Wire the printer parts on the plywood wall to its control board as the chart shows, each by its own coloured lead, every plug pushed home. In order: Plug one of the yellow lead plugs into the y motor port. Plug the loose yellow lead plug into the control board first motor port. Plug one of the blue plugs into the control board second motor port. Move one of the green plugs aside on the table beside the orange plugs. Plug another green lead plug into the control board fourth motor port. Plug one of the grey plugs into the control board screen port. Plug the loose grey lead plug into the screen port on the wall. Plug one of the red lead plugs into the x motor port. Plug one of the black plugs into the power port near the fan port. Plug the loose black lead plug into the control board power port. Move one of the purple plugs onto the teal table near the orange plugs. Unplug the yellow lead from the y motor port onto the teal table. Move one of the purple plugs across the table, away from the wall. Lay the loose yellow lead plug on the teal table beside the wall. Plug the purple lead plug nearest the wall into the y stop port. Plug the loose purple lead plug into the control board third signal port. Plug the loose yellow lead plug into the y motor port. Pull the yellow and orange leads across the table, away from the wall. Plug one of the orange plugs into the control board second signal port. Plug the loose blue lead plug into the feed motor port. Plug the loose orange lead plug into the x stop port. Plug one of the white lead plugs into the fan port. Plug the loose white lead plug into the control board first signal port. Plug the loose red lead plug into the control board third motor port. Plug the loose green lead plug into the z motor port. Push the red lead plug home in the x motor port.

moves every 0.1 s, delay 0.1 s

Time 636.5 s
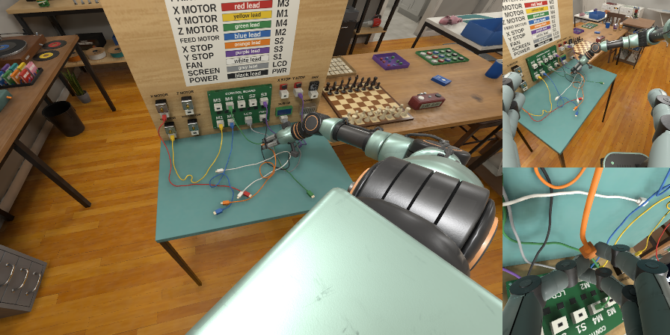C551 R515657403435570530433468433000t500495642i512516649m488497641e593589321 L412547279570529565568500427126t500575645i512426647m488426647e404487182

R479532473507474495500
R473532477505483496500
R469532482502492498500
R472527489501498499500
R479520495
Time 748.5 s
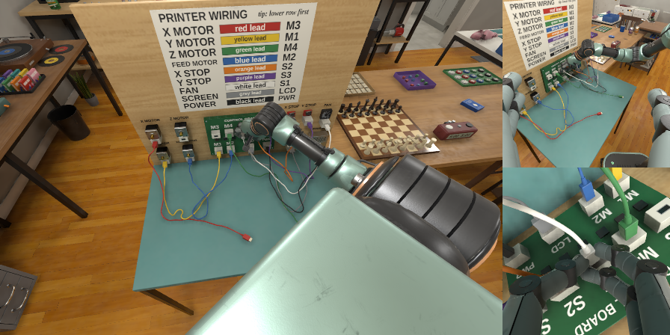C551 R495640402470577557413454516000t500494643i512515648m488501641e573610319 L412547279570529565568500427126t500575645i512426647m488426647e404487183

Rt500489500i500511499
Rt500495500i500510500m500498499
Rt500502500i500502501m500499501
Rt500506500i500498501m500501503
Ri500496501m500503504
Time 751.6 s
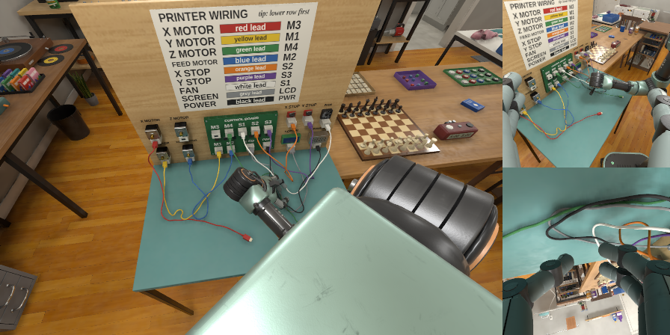C551 R528663352560573533471480594025t500478645i512521646m488521647e548630276 L412547279570529565568500427126t500575645i512426647m488426647e404487182

R500496500e499496501 L501496500e500496502
R501489500e500489501 L501488500e500489501
R501481499e500482501 L501480499e500482501
R501475499e500479501 L502475498e501478500
R501472499e499478502 L502472499e502476500
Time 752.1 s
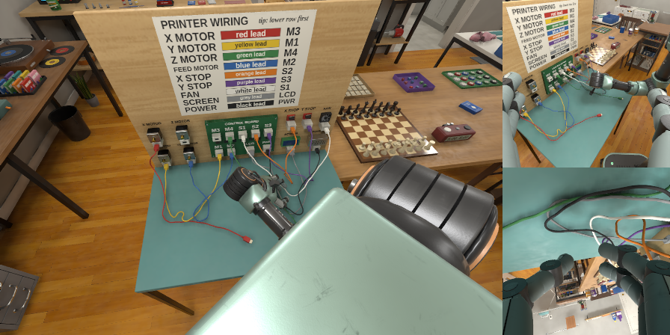C551 R528662352560573533471481594025t500478645i512521646m488521647e548631276 L412546279570529565568500427126t500575645i512426647m488426647e404488182

R501475500e500478502 L502475499e501477501
R501477500e500478501 L501477500e500478502
R501479500e500479501 L501479500e499479502
R501478500e499479501 L501478499e500478501
R501479499e499479501 L502479499e499479501
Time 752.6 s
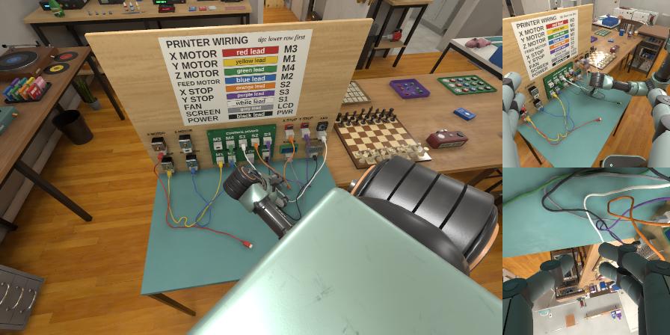C551 R528661352560573533471481594025t500478645i512521646m488521647e548631276 L412545279570529565568500427126t500575645i512426647m488426647e405488181

R501478499e499479500 L501478499e499479501
R501479499e499479500 L501478499e499479502
R501483499e500479500 L501482499e498481502
R501489500e500483500 L502489499e497485502
hold
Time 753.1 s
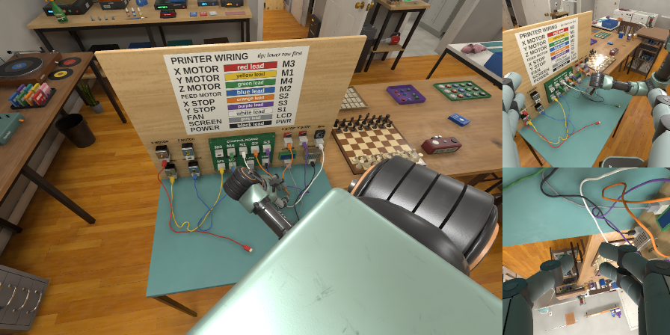C551 R528662352560573533471481594025t500478645i512521646m488521647e548631276 L412546279570529565568500427126t500575645i512426647m488426647e405488182

L501499499
hold
hold
hold
R501499499 B499503502
B495514509
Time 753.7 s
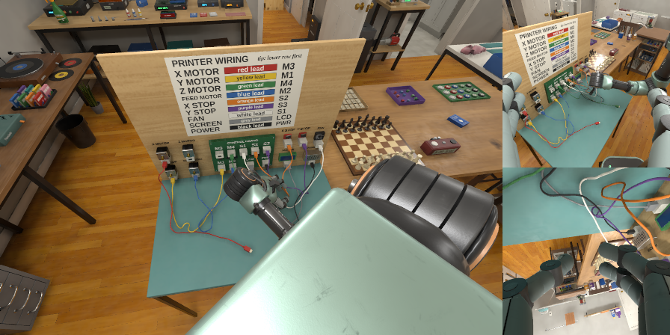C551 R528663352560573533471481594025t500478645i512521646m488521647e548630276 L412547279570529565568500427126t500575645i512426647m488426647e404488181

B489529518
B483541526
B481546529
B483543527
B488531520
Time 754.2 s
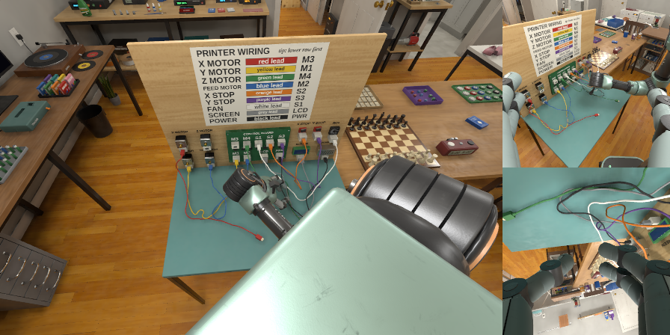C552 R528663351560573533471481594025t500478645i512521646m488521647e547630274 L412547278570529565568500427126t500575645i512426647m488426647e403488178

B494514510
hold
hold
hold
hold
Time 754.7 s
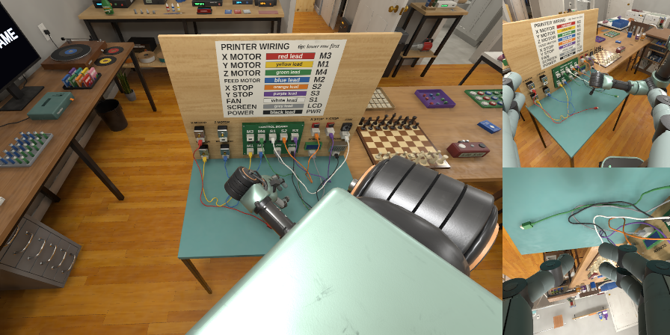C551 R529664353560573533471481594025t500478645i512521646m488521647e549630277 L413547280570530565568500427126t500575645i512426647m488426647e405486183

hold
hold
hold
hold
hold
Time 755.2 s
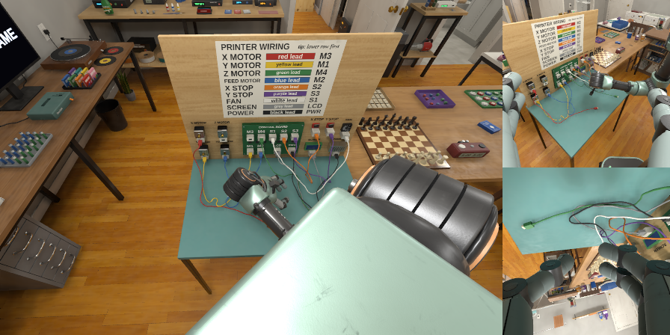C551 R529662353560572534471480594025t500478645i512521646m488521647e549630278 L412547279570528565568500427126t500575645i512426647m488426647e405488183

hold
R495510502500504502500
R488521503499510504500
R483532507499516505500
R480540510498521506500
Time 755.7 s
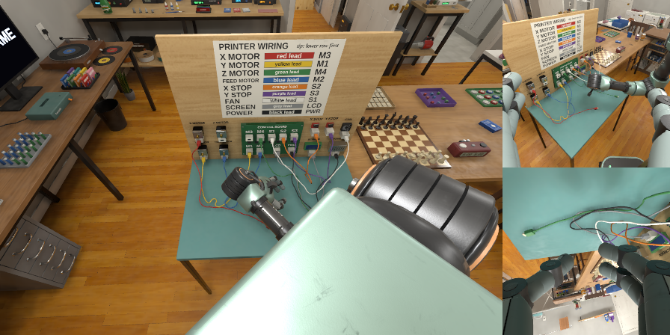C551 R526668353560574529478481596025t500478645i512521646m488521647e545630279 L412547279570529565568500427126t500575645i512426647m488426647e404488181

R480542510498526506500
R483538507498528505500
R485532502498530503500
R486526498498532502500
R488519494499533499500
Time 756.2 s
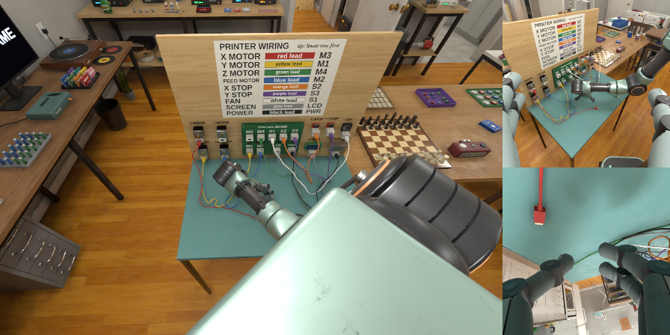C551 R516688356561579498525484595025t500478645i512521646m488521647e531627297 L412547279570529565568500427126t500575645i512426647m488426647e404487181

R489514491498532497500
R490510489498532495500
R493507488498528495500
R499508489499520496500
R504511491499510498500
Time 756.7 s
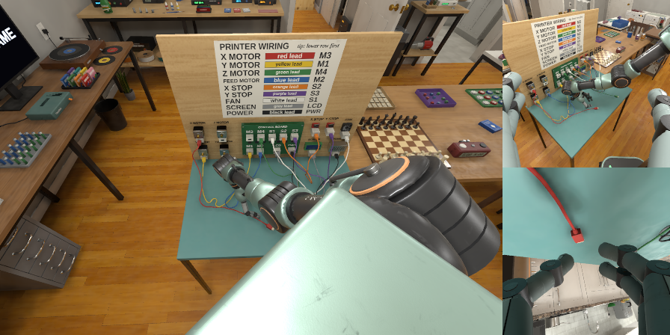C551 R510696351555574462572483568025t500478645i512521646m488521647e519616315 L412547279570529565568500427126t500575645i512426647m488426647e404488181

R504508493500504499500
R502502497500501500500
hold
hold
R505503496501500502500
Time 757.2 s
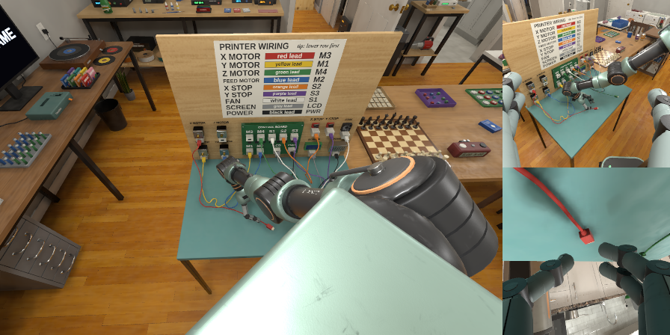C551 R511699349552573456577481561025t500478645i512521646m488521647e517614318 L412547279570529565568500427126t500575645i512426647m488426647e404488181

R510508492503501503500
R515513488505501506500
R515513489506501508500
R513513490504501506500
R508512493
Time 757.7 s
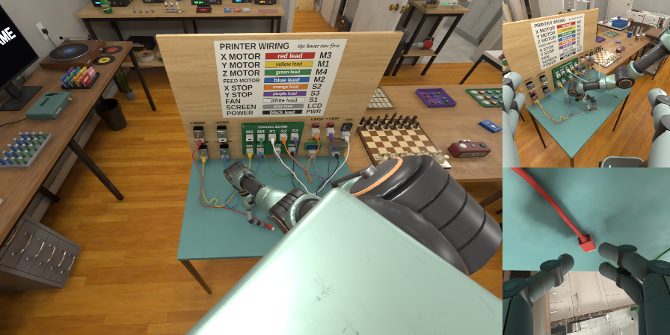C551 R515704345546579460579484559025t500478645i512521646m488521647e528622309 L412547278570529565568500427126t500575645i512426647m488426647e404488181

R504510497
R501507499 L499500500
R500504499
hold
hold
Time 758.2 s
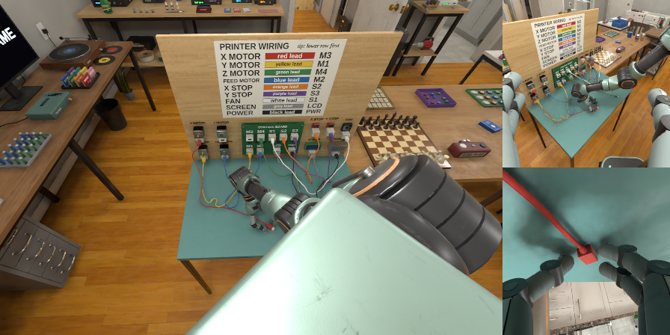C551 R517709343544580460580485558025t500479645i512521646m488521647e530622308 L412547279570529565568500427126t500575645i512426647m488426647e404488181

hold
hold
hold
hold
R501500499t500499501
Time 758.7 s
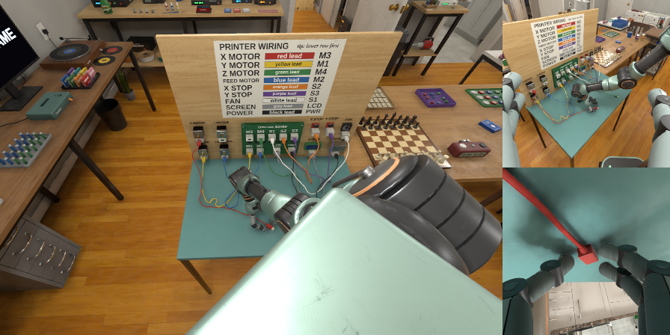C551 R517709343544581460580485558025t500479645i512521646m488521647e530622309 L412547279570529565568500427126t500575645i512426647m488426647e404488181

hold
hold
R501500499t500505500i500496500m500495500
hold
Rt500505500i500496500m500495500
Rt500505500i500496500m500495500
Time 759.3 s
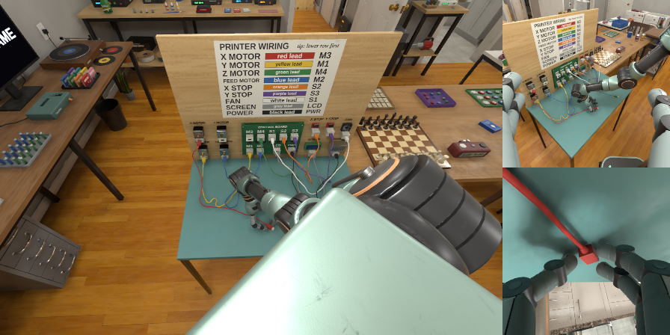C551 R517709343544581461580485558018t500483645i512518646m488517647e530622309 L412547279570529565568500427126t500575645i512426647m488426647e404488181

Rt500505500i500496500m500495500
Rt500505500i500495500m500495500
Rt500505500i500495500m500495500
Rt500500499i500499500m500495500
Rt500499500m500495500
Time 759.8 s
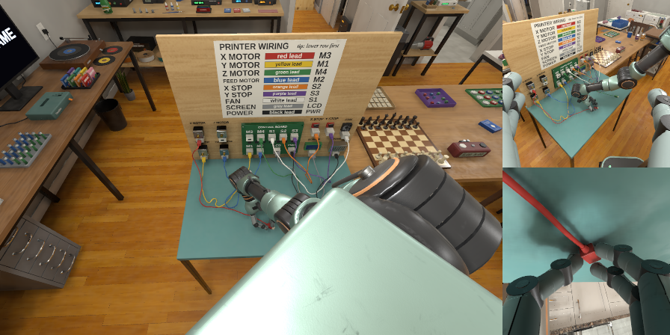C551 R517709344544581461580484558008t500488646i512517647m488511647e530622309 L412547279570529565568500427126t500575645i512426647m488426647e404488181

Rm500495500
Rt500507498i500494498m500496498
Rt500518492i500485495m500488494
Rt500528484i500477490m500480489
R501500499500500501500t500528483i500474488m500482490
Rt500525484i500472487m500486492
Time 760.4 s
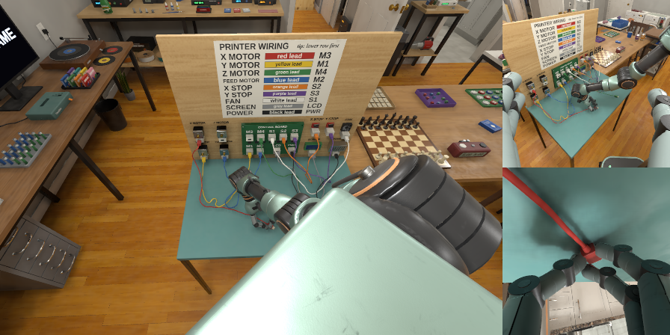C551 R517709343544581461580484558000t500492644i512517647m488500643e530622309 L412547279570529565568500427126t500575645i512426647m488426647e404488181

Rt500524485i500471486
hold
hold
Rm500500497
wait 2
Rt500523486
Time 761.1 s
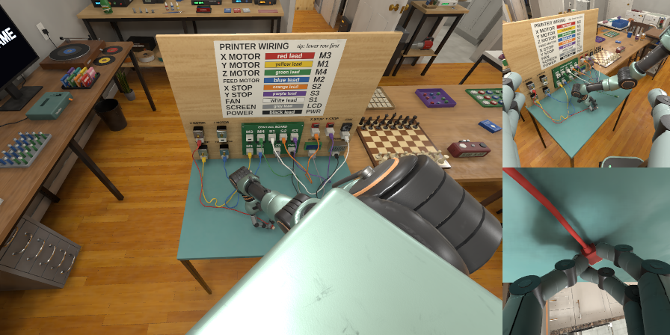C551 R517709343544581461580485558000t500494643i512518647m488500641e530622309 L412547279570529565568500427126t500575645i512426647m488426647e404488181

Ri500470486
Rt500522487
hold
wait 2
R499493501502494500500
R496484502504486500500
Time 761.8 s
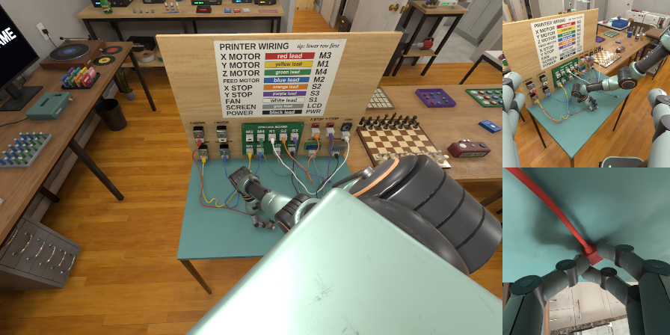C551 R517709343544581461580485558000t500495643i512518647m488501641e530622309 L412547279570529565568500427126t500575645i512426647m488426647e404488181

R493474504507480501500
R492466507510476503500
R490461511512473505500
R490457516513471506500
R490454522511468507500
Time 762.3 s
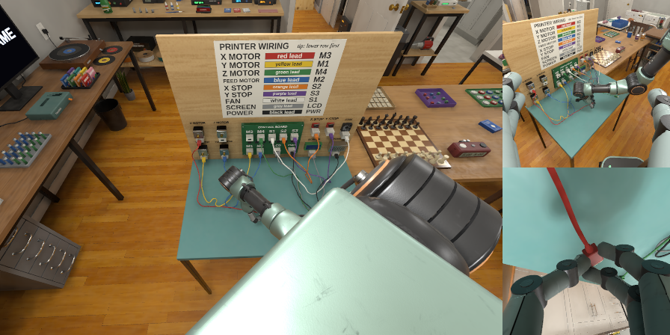C551 R513695348549587490556478580000t500496643i512519648m488502641e535628294 L412547278570529565568500427126t500575645i512426647m488426647e404488181

R490455527508466506500
R490458533506464504500
R490463537504462502500
R491469542503462499500
R492475546502462497500
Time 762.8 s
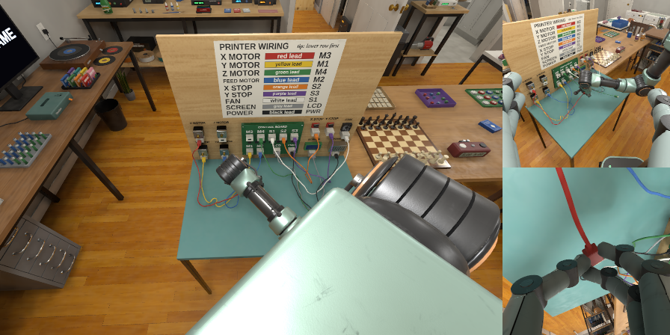C551 R507673364533590529501469595000t500496643i512519648m488502641e542629289 L412547279570529565568500427126t500575645i512426647m488426647e404488181

R493482549502461496500
R495489550503462495500
R497496552503462494500
R498502553503464495500
R500506553503466497500
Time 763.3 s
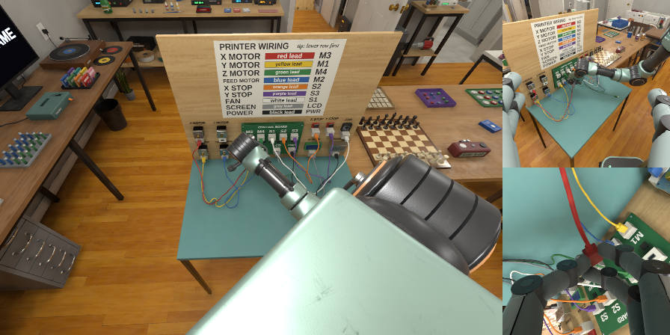C551 R502665393510586550433469567000t500496643i512519648m488502641e551623308 L412547279570529565568500427126t500575645i512426647m488426647e404488181

R501509550504469500500
R502509542505476502500
R503507531505484503500
R502503516503491502500
hold
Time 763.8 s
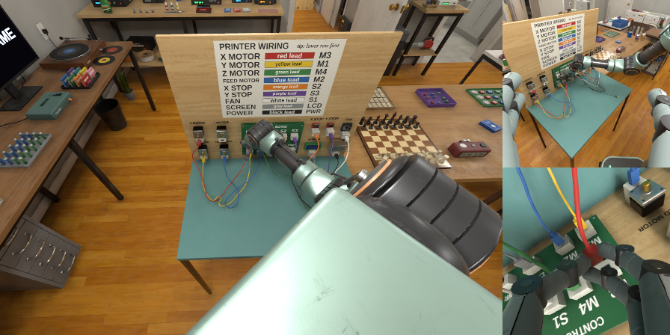C551 R502669414487582555412465532000t500496643i512519648m488502641e555617317 L412547278570529565568500427126t500575645i512426647m488426647e404488180

hold
hold
hold
hold
hold
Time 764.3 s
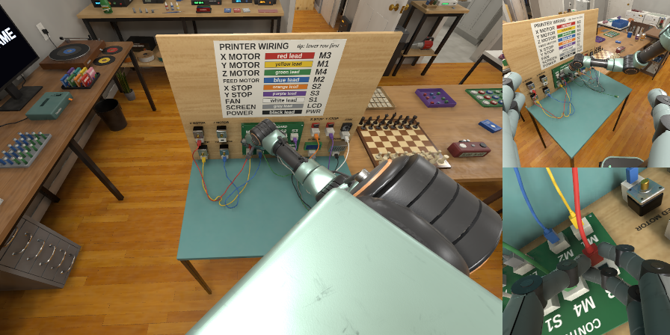C551 R502670416485582556411465529000t500496643i512519648m488502641e556616318 L412547278570529565568500427126t500575645i512426647m488426647e404488181

hold
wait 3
R500499500
R500499502500498502500
R500498505500497505500
R501497507500497505500
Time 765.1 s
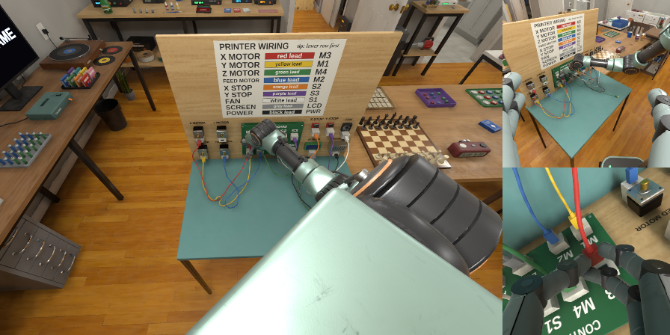C551 R502670416484582555411464528000t500496643i512519648m488502641e556616318 L412547278570529565568500427126t500575645i512426647m488426647e404488181

R501497507500498503500
R501498506
R500499504500499501500
R500499504
R500499505
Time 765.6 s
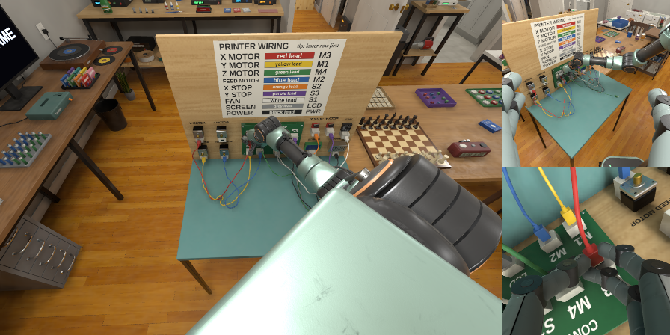C551 R502669420478581554412459525000t500496643i512519648m488502641e556614320 L412547278570529565568500427126t500575645i512426647m488426647e404488181

R500499506
R500500508
R500500510
R500500510
R500501511
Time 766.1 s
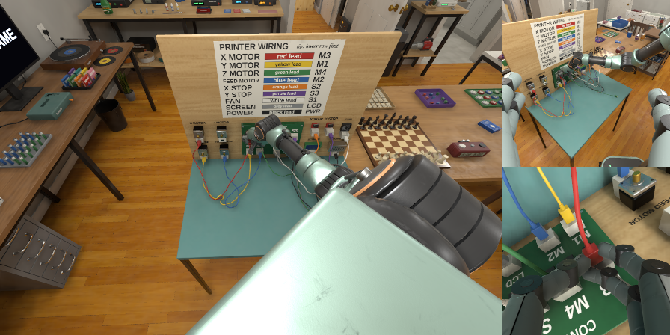C551 R501669422477581554412459525000t500496642i512519648m488502641e555614323 L412547279570529565568500427126t500575645i512426647m488426647e404488182

R500501509
R501501510
R501501509
R501500506m500494497
R501500503
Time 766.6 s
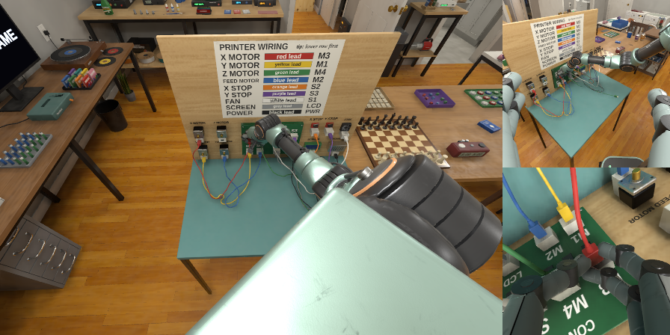C551 R501669424477581554412459525000t500496642i512519648m488502641e553613325 L412547279570529565568500427126t500575645i512426647m488426647e404488183

R501500502m500495498
Rm500496498
hold
hold
Rt500490502i500506500
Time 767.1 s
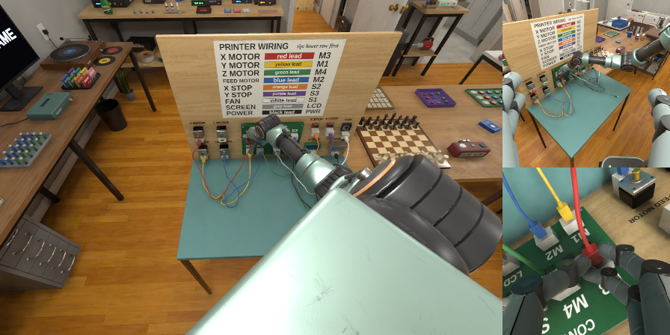C551 R501669422477581554412459525000t500496642i512519648m488502641e555614323 L412547279570529565568500427126t500575645i512426647m488426647e404488182

Rt500484503i500509500
Rt500480503i500511500
R501501501t500491502m500496499
Rt500504500i500499500
Rt500512498i500495500
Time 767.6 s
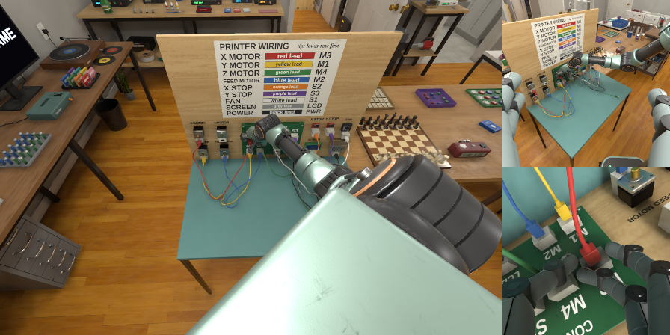C551 R501669423477581554412459525014t500482645i512529648m488496638e555614322 L412547279570529565568500427126t500575645i512426647m488426647e404488181

Ri500494500m500501500
Ri500496500
Rt500505499m500501500
Ri500500499
hold
Ri500499498
R500497498t500490501i500493499m500522508
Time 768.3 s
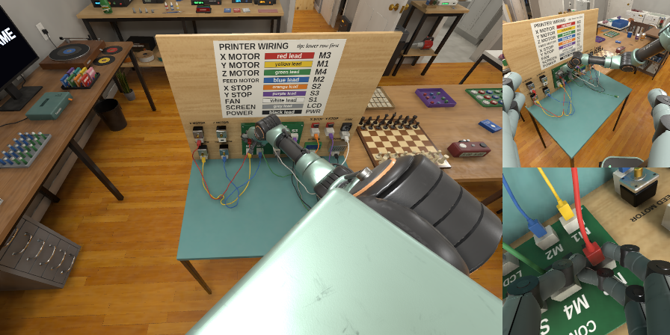C551 R502670423478581554412459525003t500491644i512524647m488498639e554614322 L412547279570529565568500427126t500575645i512426647m488426647e404488181

R501492490t500488501i500496500m500530509
R502487480500502500500t500489501i500495500m500534509
R508489470501513498500m500528505
R515494464501526497500i500499500m500505501
R522502462501534496500i500501500m500494499
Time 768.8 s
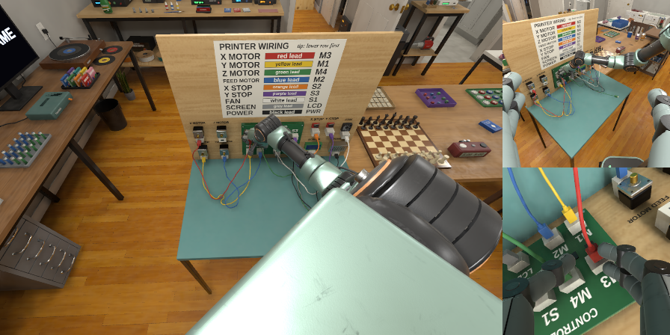C551 R503666415483581556414460531028t500479646i512520647m488528648e560615317 L412547278570529565568500427126t500575645i512426647m488426647e404488181

R528508461501537496500m500490499
R533514461501539495500m500492499
R535516462500539495500m500496499
R537518461499539495500
R539518460498539495500
